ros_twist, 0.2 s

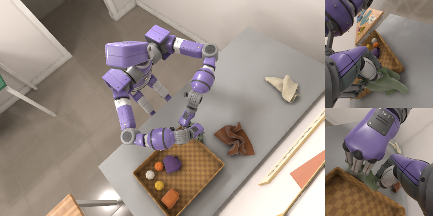R 562 -102 144, 7 -1 -100, 8 100 0, 3, tips 16 36 124, 20 54 125, 4 52 125, -13 48 122. L 484 -95 143, 18 -1 -98, 8 100 0, 4, tips 12 -33 124, 22 -53 126, 5 -52 127, -12 -48 122. Base. Camera 821 -359 1311, -41 20 -89, 73 66 -19

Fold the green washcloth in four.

right_twist: {linear: {x: -0.009, y: -0.099, z: -0.037}, angular: {x: 0.00, y: 0.00, z: 0.00}}
right_gripper: {position: 0.000}
right_thumb: {thumb_x: 0.000, thumb_y: 0.000, thumb_z: 0.000}
right_index: {index_x: 0.000, index_y: 0.000, index_z: 0.000}
right_middle: {middle_x: 0.000, middle_y: 0.000, middle_z: 0.000}
right_ring: {ring_x: 0.000, ring_y: 0.000, ring_z: 0.000}
left_twist: {linear: {x: -0.007, y: -0.100, z: -0.037}, angular: {x: 0.00, y: 0.00, z: 0.00}}
left_gripper: {position: 0.000}
left_thumb: {thumb_x: 0.000, thumb_y: 0.000, thumb_z: 0.000}
left_index: {index_x: 0.000, index_y: 0.000, index_z: 0.000}
left_middle: {middle_x: 0.000, middle_y: 0.000, middle_z: 0.000}
left_ring: {ring_x: 0.000, ring_y: 0.000, ring_z: 0.000}
cmd_vel: {linear: {x: 0.000, y: 0.000}, angular: {z: 0.00}}
